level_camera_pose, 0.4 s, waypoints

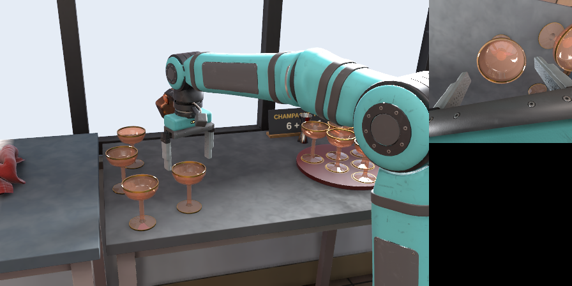R -58 462 985, 0 100 0, -80 0 -60, 110. Camera 600, 1 39 92, 100 -1 0
R485616496500600500420500440110

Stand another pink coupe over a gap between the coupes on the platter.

R485624496500600500420500441110
